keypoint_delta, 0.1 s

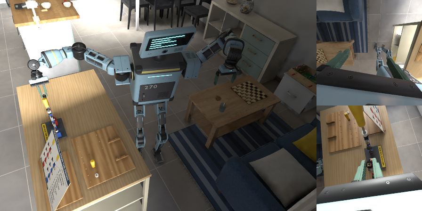R -690 1089 1121, 26 84 -47, -88 0 -48, 19. L 491 890 1130, 0 100 0, -97 0 -25, 110. Base. Camera 1403, 5 71 70, 100 -8 0

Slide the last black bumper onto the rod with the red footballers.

R500529500483500490517500509 L500500500
